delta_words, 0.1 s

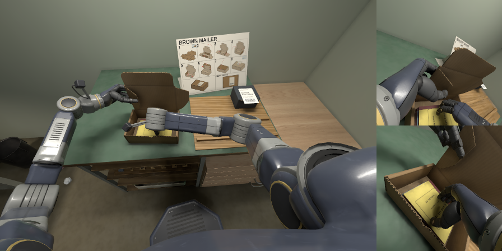R -158 554 386, -3 100 4, -33 -5 94, 58, tips 15 10 124, 21 83 125, 4 83 125, -12 84 121, -28 86 109. L -235 433 474, 94 34 8, 8 0 -100, 27, tips 15 -15 125, 24 -57 126, 6 -58 126, -10 -40 65, -21 -39 59. Base. Head -14 54. Camera 1419, 0 81 58, 100 0 0

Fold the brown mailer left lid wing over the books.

R right 2 down 17 near 1 tipaway 1 close 1t502501501i500500500m500500500r500500500l500500500 L right 2 down 1 away 1 tipaway 0 close 27t503468492i497514493m499515492r500500497l501500498 B500500500 E501500
